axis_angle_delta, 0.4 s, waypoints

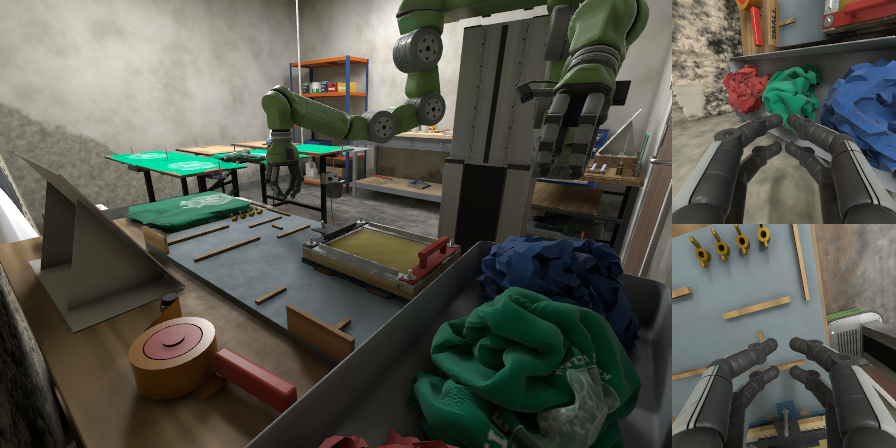R 452 -403 116, 0 1 -100, -98 22 0, 12, tips 18 -14 147, 18 14 147, -18 14 146, -18 -14 147. L 533 273 281, 64 0 -77, -77 0 -64, 3, tips 18 10 147, 18 -9 147, -18 -9 147, -18 9 147. Base. Camera 1073 334 356, -71 -62 -33, -65 76 -1

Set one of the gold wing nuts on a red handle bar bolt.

right position: -1.2 -13.7 -1.4; rotation: -0.04 0.01 1.00 11.4; gripper: 1.2; thumb: 0.0 0.0 0.0; index: 0.0 0.0 0.0; middle: 0.0 0.1 0.1; ring: 0.0 0.0 0.0
left position: 0.0 -0.1 0.0; gripper: 0.3; thumb: 0.0 0.0 -0.1; index: 0.0 0.0 0.0; middle: 0.0 0.0 0.0; ring: 0.0 0.1 0.0
base: 0.0 0.0 0.0
